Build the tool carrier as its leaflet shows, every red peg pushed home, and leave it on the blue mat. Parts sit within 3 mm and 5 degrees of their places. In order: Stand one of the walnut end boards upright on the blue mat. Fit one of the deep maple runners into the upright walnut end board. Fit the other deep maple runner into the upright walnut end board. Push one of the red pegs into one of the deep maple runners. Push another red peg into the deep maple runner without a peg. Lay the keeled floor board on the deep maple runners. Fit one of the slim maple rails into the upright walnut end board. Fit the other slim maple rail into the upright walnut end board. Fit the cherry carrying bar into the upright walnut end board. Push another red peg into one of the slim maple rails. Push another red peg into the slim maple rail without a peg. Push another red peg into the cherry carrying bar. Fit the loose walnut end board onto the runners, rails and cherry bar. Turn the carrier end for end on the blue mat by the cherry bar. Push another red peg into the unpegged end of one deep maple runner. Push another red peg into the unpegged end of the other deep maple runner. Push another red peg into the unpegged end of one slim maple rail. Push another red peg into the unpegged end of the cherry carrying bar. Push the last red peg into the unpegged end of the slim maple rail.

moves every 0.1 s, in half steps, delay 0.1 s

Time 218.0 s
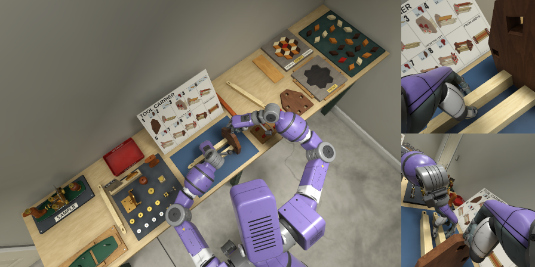C569 R516791367466594492406466504000t521544580i517548624m506544574r490540566e612782335 L489828354510600503551497414026t518471625i522430624m503431623r490460567e454788269

R498482502i498506501 L498498502i501501501
R498468500i499503500 L498478500i501502500
R500464498i500498499 L500454500t499500499m501500500
R500476498i500498499 L502440500e499464506
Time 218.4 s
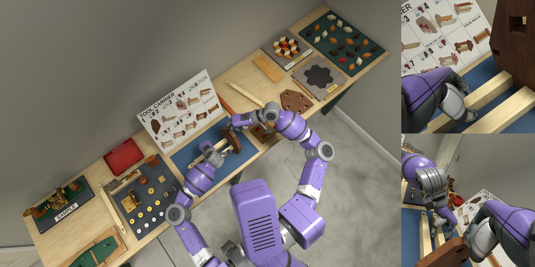C569 R516788367467594492406467504000t521544580i517551625m506544574r490540566e611781336 L489827354510600502551497414031t516476625i523430625m505430625r490460567e454787269

Ri500499500 L502444500e499464504
L500464500
L500486500
hold
